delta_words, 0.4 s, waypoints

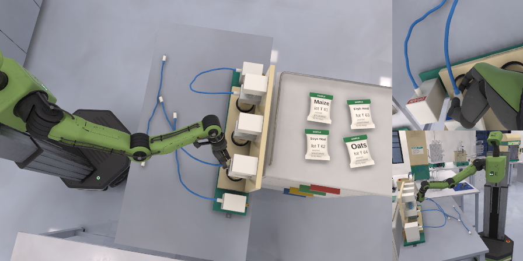R 115 1363 154, 45 29 -84, -8 95 29, 3, tips 22 34 105, 19 59 107, 6 46 62, -10 43 56. Base. Camera 1533, -1 97 22, 100 1 0

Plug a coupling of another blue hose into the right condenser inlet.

R right 7 up 4 near 1 ccw 1 tipleft 1 close 3t498520488i504479486m500500500r500499500 B500500500
